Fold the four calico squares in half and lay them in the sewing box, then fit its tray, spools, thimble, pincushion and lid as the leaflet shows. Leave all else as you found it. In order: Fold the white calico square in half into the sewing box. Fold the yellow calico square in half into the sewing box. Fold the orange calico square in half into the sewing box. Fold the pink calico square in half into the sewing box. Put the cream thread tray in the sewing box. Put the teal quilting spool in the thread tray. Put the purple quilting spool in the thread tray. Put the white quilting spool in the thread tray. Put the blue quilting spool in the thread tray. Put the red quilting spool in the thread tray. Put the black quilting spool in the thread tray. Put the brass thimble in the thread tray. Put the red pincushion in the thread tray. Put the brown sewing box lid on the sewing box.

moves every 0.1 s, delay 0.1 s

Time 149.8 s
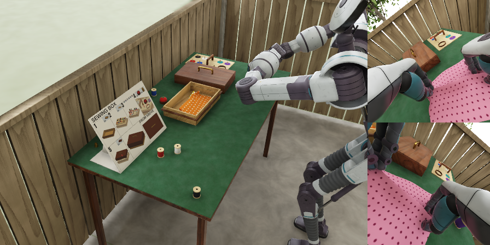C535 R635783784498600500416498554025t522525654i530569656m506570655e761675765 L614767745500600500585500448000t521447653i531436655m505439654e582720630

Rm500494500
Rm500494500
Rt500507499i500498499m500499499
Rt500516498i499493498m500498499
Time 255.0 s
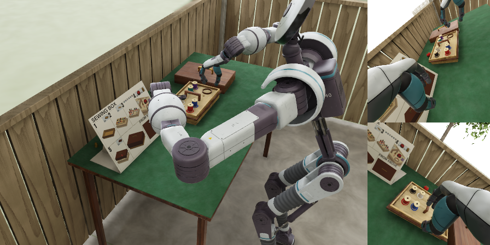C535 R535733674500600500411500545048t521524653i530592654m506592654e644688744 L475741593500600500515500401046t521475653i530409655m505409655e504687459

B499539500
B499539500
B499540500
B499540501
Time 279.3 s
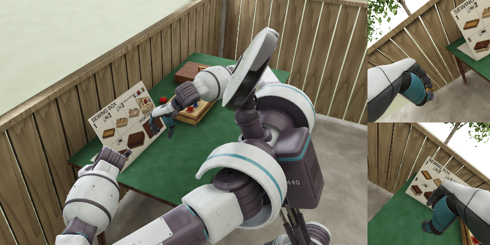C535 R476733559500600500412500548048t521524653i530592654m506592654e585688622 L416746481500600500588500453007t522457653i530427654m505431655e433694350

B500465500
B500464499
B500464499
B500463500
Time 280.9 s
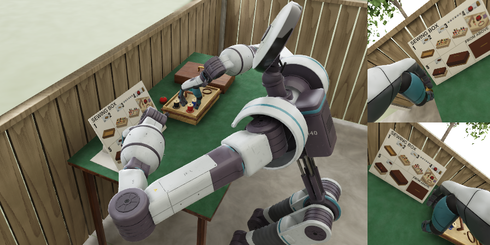C535 R508733619500600500412500548048t521524653i530592654m506592654e618688681 L448746541500600500588500452007t522457653i530427654m505431655e463694410

B500458499
B501458499
B501459500
B500459499
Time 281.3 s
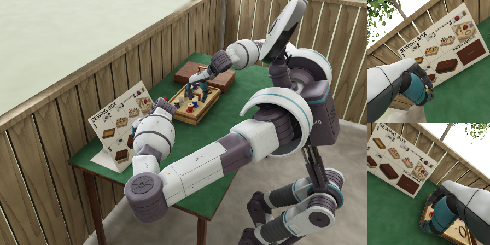C535 R517733635500600500413500549048t521524653i530592654m506592654e627688696 L457746557500600500588500452007t522457653i530427654m505431655e472694426

B500459499
B501459499
B501459500
B500459500
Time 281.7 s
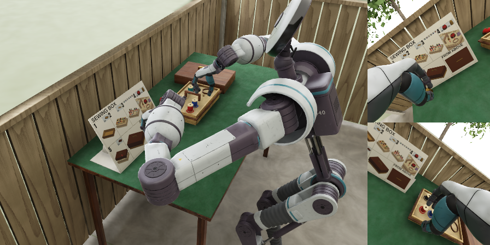C535 R526733651500600500413500549048t521524653i530592654m506592654e635688712 L465746573500600500588500452007t522457653i530427654m505431655e480694442

B500459499
B500460499
B500461499
L500500500 B500461500
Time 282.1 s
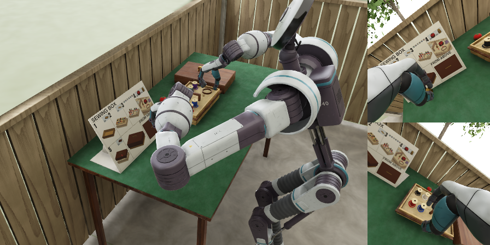C535 R534733667500600500413500549048t521524653i530592654m506592654e644688728 L474746589500600500588500452007t522457653i530427654m506431655e488694458

B501461500
B501461500
B500462499
B500463499
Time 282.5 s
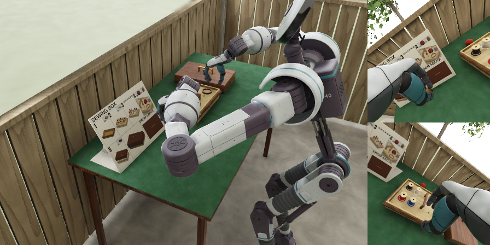C535 R542733682500600500413500549048t521524653i530592654m506592654e652688743 L482746604500600500588500452007t522457653i530427654m505431655e496694473

B500464499
B500464500
B501465500
B501466499
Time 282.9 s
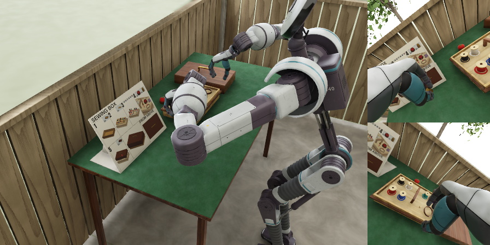C535 R550733694500600500413500549048t521524653i530592654m506592654e661688757 L489746616500600500587500451007t522457653i530427654m505431655e504694487

B500467499
B500467499
B500468500
B500469500
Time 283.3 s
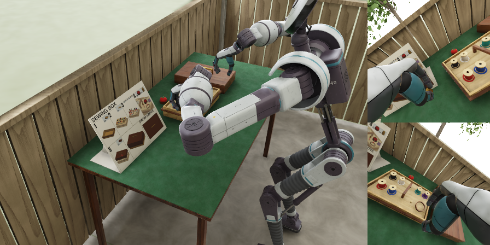C535 R558733709500600500413500549048t521524653i530592654m506592654e668688769 L497746631500600500587500451007t522457653i530427654m505431655e511694501

B500470500
B501471499
B501472499
B500473500
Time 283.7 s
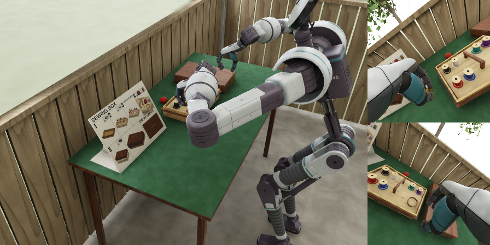C535 R564733720500600500413500550048t521524653i530592654m506592654e675688781 L503746643500600500587500451007t522457653i530427654m505431655e517694512

B500474500
B500475500
B500477499
B500478499
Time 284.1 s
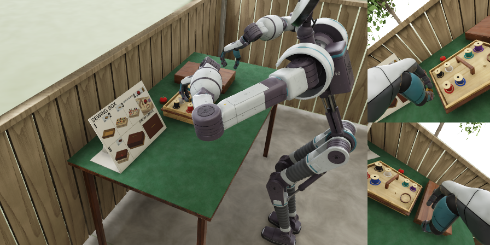C535 R570733730500600500413500550048t521524653i530592654m506592654e680688791 L509746653500600500587500451007t522457653i530427654m505431655e522694522

B500479500
B500480500
B500481500
B501482500
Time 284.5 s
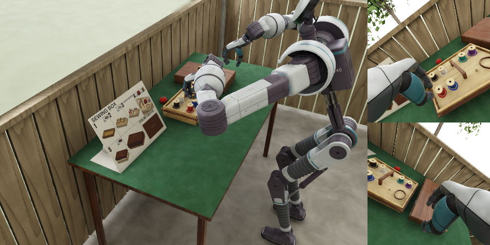C535 R574733738500600500413500550048t521524653i530592654m506592654e685688799 L513746661500600500587500451007t522457653i530427654m505431655e527694531

B501484500
B500485499
B500486499
B500488500
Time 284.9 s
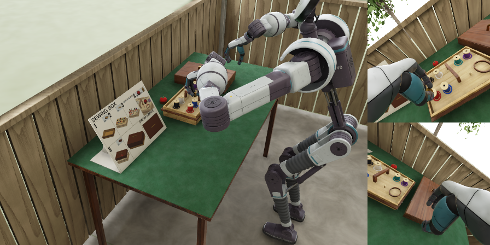C535 R577733744500600500413500550048t521524653i530592654m506592654e689688805 L516746667500600500587500451007t522457653i530427654m505431655e530694537

B500489500
B500490500
B500492500
B500493500
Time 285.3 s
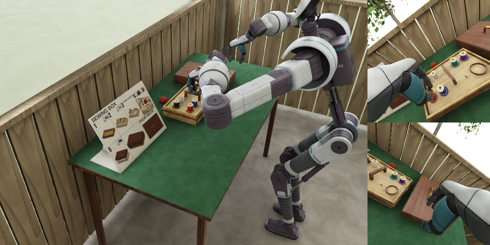C535 R580733748500600500413500550048t521524653i530592654m506592654e691688810 L519746671500600500587500451007t522457653i530427654m505431655e532694542

B500494500
B500496500
B500497500
hold
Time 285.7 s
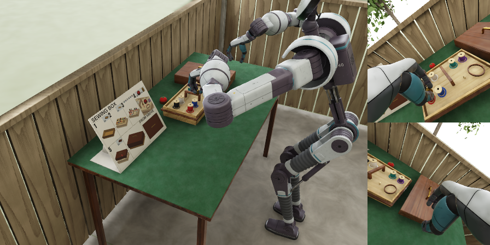C535 R581733750500600500413500550048t521524653i530592654m506592654e692688812 L520746673500600500587500451007t522457653i530427654m505431655e534694544

hold
R499500500t500499500i500501500 L500500500
R496501502 L501501504
R493502504t500498500i500502500m500502500 L503502509
R488505508 L506504516
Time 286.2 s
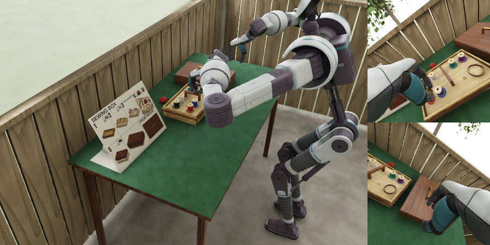C535 R580733751500600500413500550049t521523653i530593654m506592654e692688812 L520746674500600500587500451007t522457653i530427654m505431655e534694545

R482506511500499500500t500498500m500502500 L507506521500499500500
R478507513t500497500i500502500m500502500 L508508526
R477508514t500498500 L509509528
R478509514500499501500t500497500i500504500m500503500 L510510529500499501500e489509533
